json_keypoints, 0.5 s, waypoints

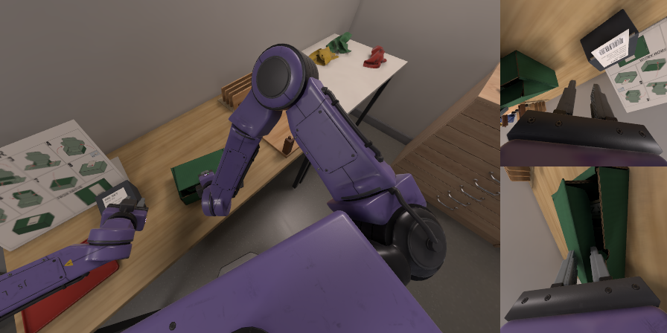R 476 -33 101, 78 0 -63, -63 0 -78, 28. L 464 202 150, 76 0 -64, 37 81 44, 30. Base. Camera 112 -31 694, 48 -24 -85, -45 -89 0
{"right": {"points": [382.5, -33.4, 176.2, 490.8, -33.4, 119.2, 460.9, -33.2, 82.2]}, "left": {"points": [372.4, 202.7, 227.5, 473.5, 222.8, 161.2, 454.7, 182.0, 139.1]}, "base": [0.0, 0.0, 0.000]}

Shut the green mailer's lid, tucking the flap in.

{"right": {"points": [401.4, -32.4, 201.2, 501.1, -33.5, 123.0, 432.7, -33.0, 78.4]}, "left": {"points": [371.0, 210.2, 222.8, 473.6, 232.4, 159.5, 452.8, 195.6, 132.7]}, "base": [-0.1, 0.0, 0.000]}
